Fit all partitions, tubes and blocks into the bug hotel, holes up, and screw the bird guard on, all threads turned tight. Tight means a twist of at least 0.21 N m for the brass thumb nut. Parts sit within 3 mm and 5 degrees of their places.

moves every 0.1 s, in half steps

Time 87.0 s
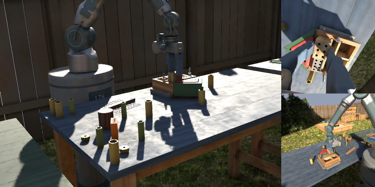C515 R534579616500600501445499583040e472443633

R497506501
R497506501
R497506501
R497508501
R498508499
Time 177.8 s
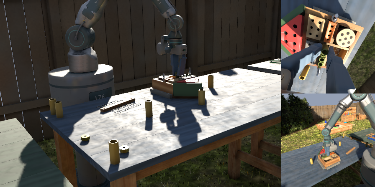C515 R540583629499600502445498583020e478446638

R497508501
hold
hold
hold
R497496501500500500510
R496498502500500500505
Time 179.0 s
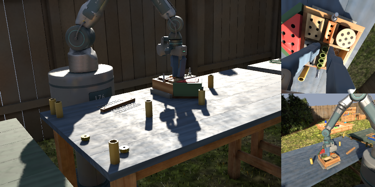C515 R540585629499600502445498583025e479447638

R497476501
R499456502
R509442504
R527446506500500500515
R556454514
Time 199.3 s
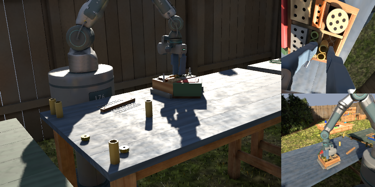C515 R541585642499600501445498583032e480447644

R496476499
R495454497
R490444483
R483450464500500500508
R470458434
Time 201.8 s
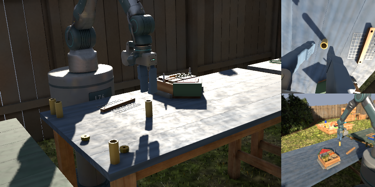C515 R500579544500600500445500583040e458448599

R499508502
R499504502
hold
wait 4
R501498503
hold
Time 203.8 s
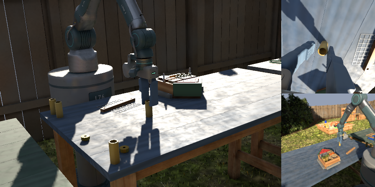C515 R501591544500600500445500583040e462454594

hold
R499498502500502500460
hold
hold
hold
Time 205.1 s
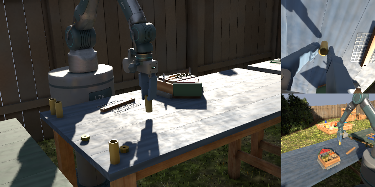C515 R501584545500600500446500584027e460450597

R507394526
R514394540
R520414561
R523440578
R530468596
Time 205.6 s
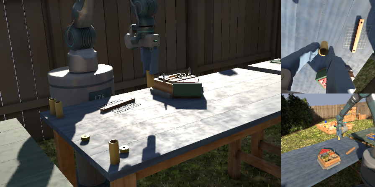C515 R505562556500600500446501584027e453440613

R537486611
R539496622
R541500627
R541500627503500499500
R542498629
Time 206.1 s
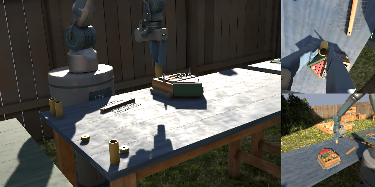C515 R515560586500600499446500584027e452435627

R542498628
R541498627503498499500
R541500627
R541500626
R540504623
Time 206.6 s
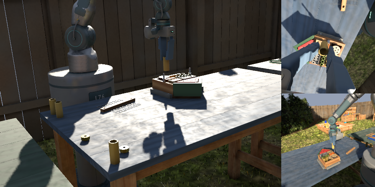C515 R526560619499600500445500584027e455435638

R537510617
R532522596
R524534572
R513540542
R505538521503500499500
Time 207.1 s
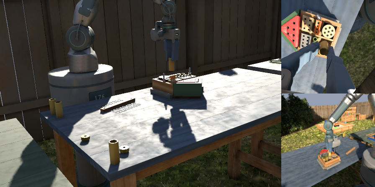C515 R533567641499600500445499583027e463437645

R500530507
R499520502
R498512499
R497508498
hold
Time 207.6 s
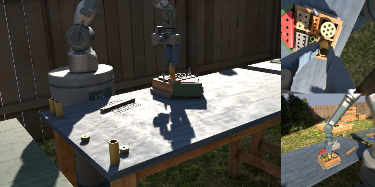C515 R534572641499600501445499583027e467439645

R497500501
hold
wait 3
R497496498
hold
hold
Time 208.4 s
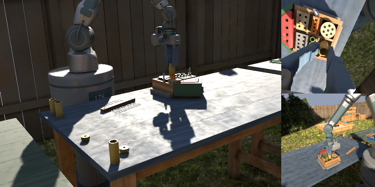C515 R533573641499600501445499583027e467439645

hold
hold
R497500501502500501500
hold
R498504499503500499500
R496506499
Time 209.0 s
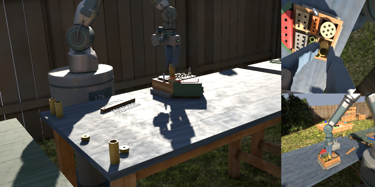C515 R534573641499600502445497583027e468440644

R496508499
R497508501
R498508499
R499508497
R499506494
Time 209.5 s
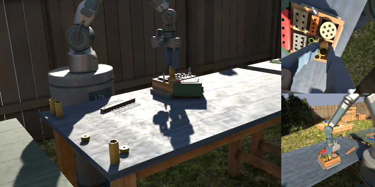C515 R534576641499600503445497583027e470441644

R500504493
R499504494
R501506496
R501506496
R501506496
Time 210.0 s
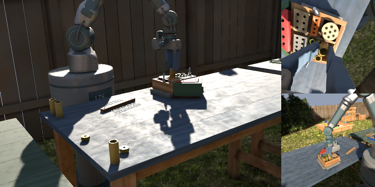C515 R534578639499600503445497583027e471442643

R499506494
R499506494
R501506496
R499508497
R499508497
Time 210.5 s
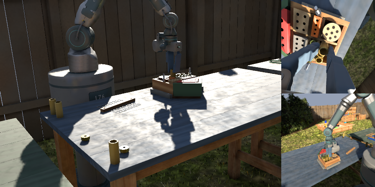C515 R535581638499600503445497583027e473443643

R501508496
R501506496
R501506496
R498506499
R498506499
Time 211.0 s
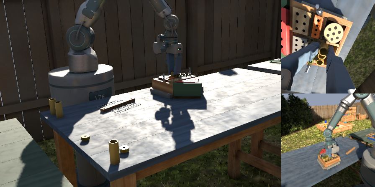C515 R535583637499600503445497583027e475444642

R497506501
R496506499
hold
hold
hold
R497496501500500500510
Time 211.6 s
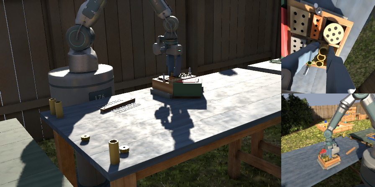C515 R535584637499600503445497583027e476445642

R497496501500500500505
R497498501
R497498501
hold
hold
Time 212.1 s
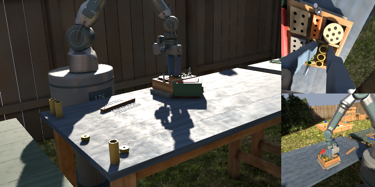C515 R535584637499600503445497583032e476445642

hold
hold
R495476497
R490454493
R476442479
R459450460500500500508
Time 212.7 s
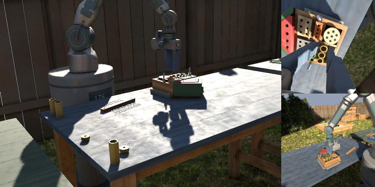C515 R532576635499600503445497583032e470441642

R439464437
R420478422
R408488414
R400494411497500501500
R398498412
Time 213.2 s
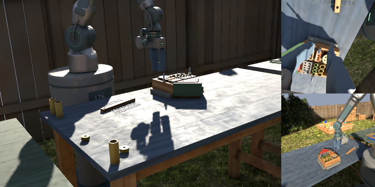C515 R511572614500600503445497583040e455435635

R394500414
R393500416
R392498417
R391498422
R387498424
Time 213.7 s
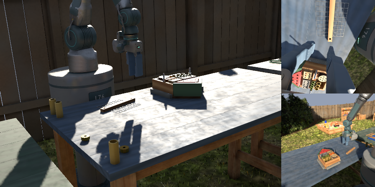C515 R485572593500600503445498583040e442432630

R386500426496500502500
R384500429
R384498432
R382498435
R381498437496500502500
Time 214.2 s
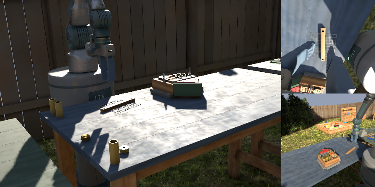C515 R455572576501600502445499583040e432431626

R379500440
R378498442
R375498445
R376500448
R380502453
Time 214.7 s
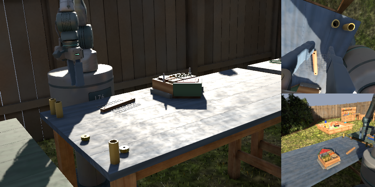C515 R425573562501600501445500583040e422432620

R393508462
R412514470
R440520481
R463524490499500502500
R482522495
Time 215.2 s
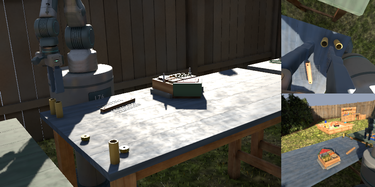C515 R408577556501600501445500584040e415435611

R492520497
R498514499
R501508503
R501502503
hold
hold
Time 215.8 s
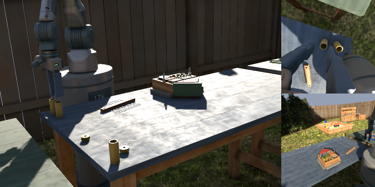C515 R407580555500600500445500584040e415436608

hold
R501498503
R502498504
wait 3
R501510503
R501524503
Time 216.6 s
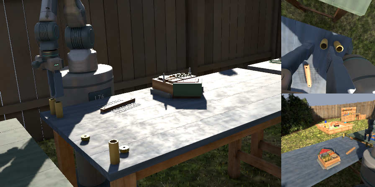C515 R408581555500600500445500584040e415437607

R501538503
R501542503
R501536503
R501524503
R502510501
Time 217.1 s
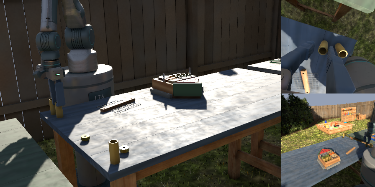C515 R408591555500600501445500584040e414441598

R503502499
hold
hold
hold
R499498502497500501460
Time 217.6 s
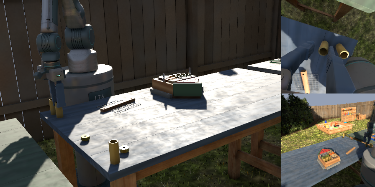C515 R408591555500600500445500584040e414441598

hold
R501498503500500500500
hold
hold
hold
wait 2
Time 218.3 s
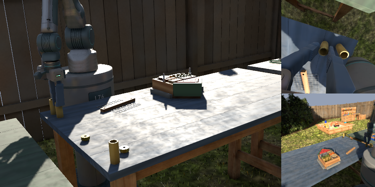C515 R408591555500600500445500584026e414441598

R501478503
R502456504
R508428506
R516412508
R532402514
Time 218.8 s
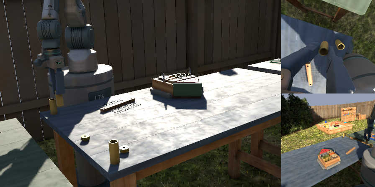C515 R410576556500600500445500584026e416435610

R547406520
R566418527
R583432534
R599450542
R611466550501500498500
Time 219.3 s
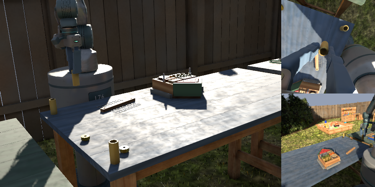C515 R430559564499600500445500584026e422429632

R619482556
R623492561
R623498565
R620500568
R618500572
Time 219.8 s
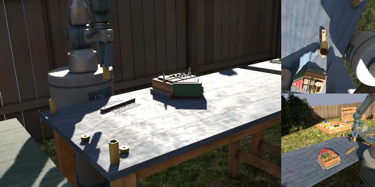C515 R461557579498600499445500584026e425428639

R617500573
R615498577
R614498578
R611500582
R610500583
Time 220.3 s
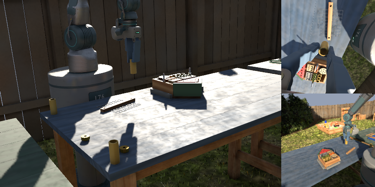C515 R489557598498600499445500584026e431429640

R608500587
R606500590504500498500
R602500592
R601500594
R597500596
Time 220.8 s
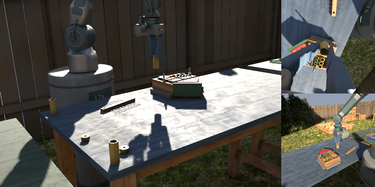C515 R515557621499600500445499584026e444431640

R595502599
R591508601
R588516599
R574526588
R557532569
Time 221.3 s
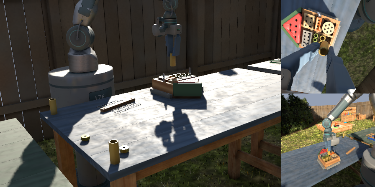C515 R537561644498600500445499584026e461436646

R535536545
R518536527
R507530512
R502520504
R499514502
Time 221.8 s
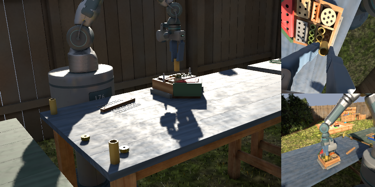C515 R541569649499600501445499584026e469440648

R497508501
hold
R498498499
R498498499
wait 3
R496498499
hold
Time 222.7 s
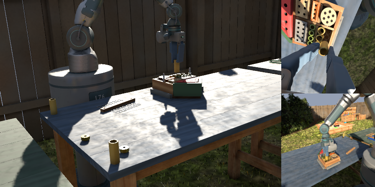C515 R541570649499600501445499584026e470441648

R496496499
hold
hold
R498498499
hold
hold
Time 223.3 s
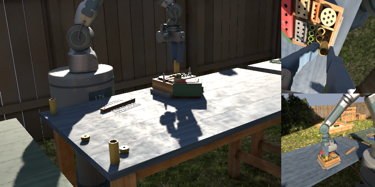C515 R540570649499600501445499584026e470441648

R496502499
R496506499
R497510501
R497510501
R497510501
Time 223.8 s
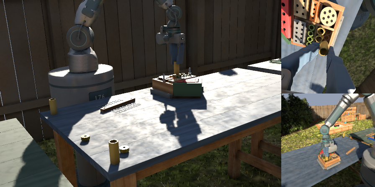C515 R540572649499600501445499584026e471442648

R497508501
R497508501
R497508501
R497508501
R499508502
